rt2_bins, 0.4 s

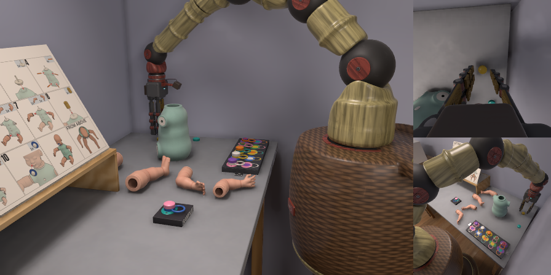R 593 -483 49, 0 1 -100, -31 -95 -1, 42. Base. Camera 460 936 437, -3 -96 -29, -100 4 -1

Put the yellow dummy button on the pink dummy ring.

0 128 127 116 128 128 128 173 128 128 128
